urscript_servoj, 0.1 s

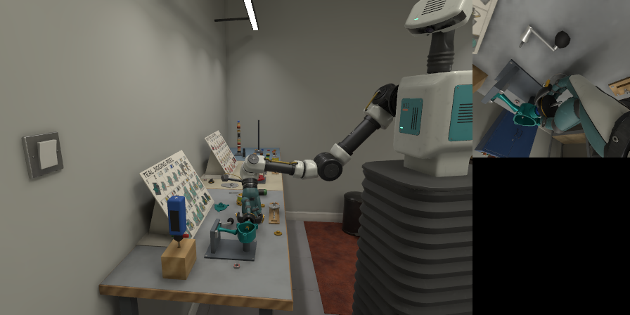R joints 35 10 66 51 -96 98, 562 -137 870, 10 98 -17, -2 -17 -98, 45, tips 15 17 124, 24 75 125, 6 77 125, -10 43 56, -22 42 51. Torso joints 390. Base. Camera 709 772 1300, -11 -97 -21, -99 12 -2
servoj([0.6073, 0.1665, 1.1463, 0.8943, -1.6747, 1.7084])
rq_move(137)
set_thumb([0.015, 0.017, 0.124])
set_index([0.024, 0.075, 0.125])
set_middle([0.006, 0.077, 0.125])
set_ring([-0.010, 0.043, 0.056])
set_little([-0.022, 0.042, 0.051])
set_torso([0.390])
set_base([0.000, 0.000, 0.0000])

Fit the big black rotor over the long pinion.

servoj([0.6138, 0.1451, 1.1404, 0.8737, -1.6680, 1.7143])
rq_move(176)
set_thumb([0.018, 0.038, 0.120])
set_index([0.023, 0.065, 0.123])
set_middle([0.006, 0.066, 0.122])
set_ring([-0.010, 0.044, 0.055])
set_little([-0.021, 0.042, 0.051])
set_base([0.000, 0.000, -0.0001])
